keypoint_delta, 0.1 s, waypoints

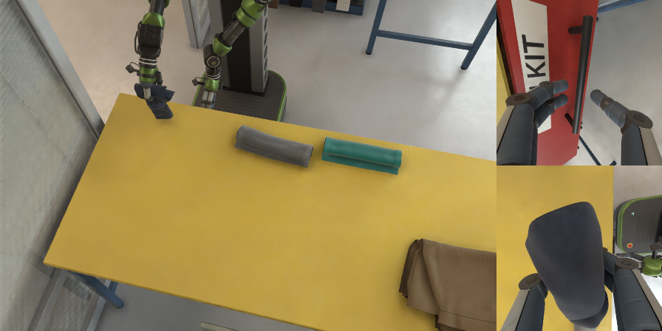R -388 1392 1041, -3 100 -8, 27 8 96, 2, tips 0 -9 144, 12 10 146, -12 11 146. L -222 1630 1130, -19 57 -80, 13 82 56, 30, tips 0 24 146, 12 -23 146, -12 -23 147. Base. Camera 2328, -3 88 47, 100 3 0

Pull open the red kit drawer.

R501500500501501503498500495t500502499i500499499m500499500 L498505491499502503500503501t500499499i500501500m500501499 B499500500
